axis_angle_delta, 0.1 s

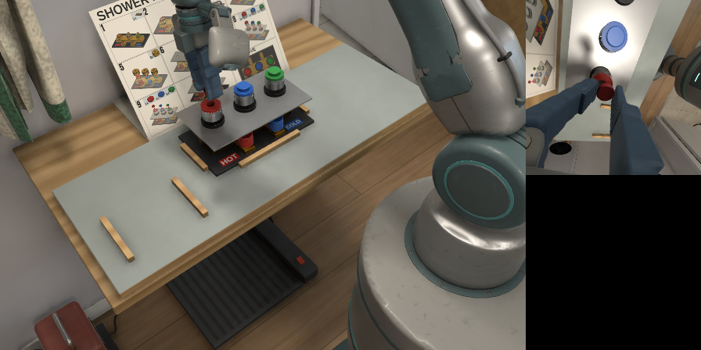R 556 110 179, -18 0 -98, -98 -3 18, 25. Camera -152 469 773, 57 -38 -73, -58 -81 -4

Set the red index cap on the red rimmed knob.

position: 0.1 0.0 -0.5; rotation: -0.66 -0.08 0.75 0.6; gripper: 1.6
